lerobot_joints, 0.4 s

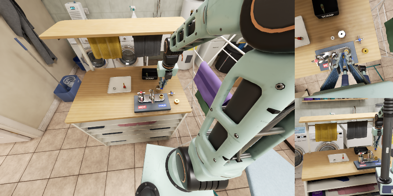R joints -11 9 5 118 -1 40 2, 462 116 182, 20 5 -98, 25 -97 0, 6. Torso joints 367. Camera -7 146 645, 60 9 -80, 15 -99 0
{"j1.pos": -10.8, "j2.pos": 9.1, "j3.pos": 4.6, "j4.pos": 118.5, "j5.pos": -1.3, "j6.pos": 40.5, "j7.pos": 2.0, "grip.pos": 5, "t1.pos": 367.0}

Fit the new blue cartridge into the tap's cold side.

{"j1.pos": -10.4, "j2.pos": 11.3, "j3.pos": 4.1, "j4.pos": 121.1, "j5.pos": -1.8, "j6.pos": 35.7, "j7.pos": 1.8, "grip.pos": 0, "t1.pos": 367.1}
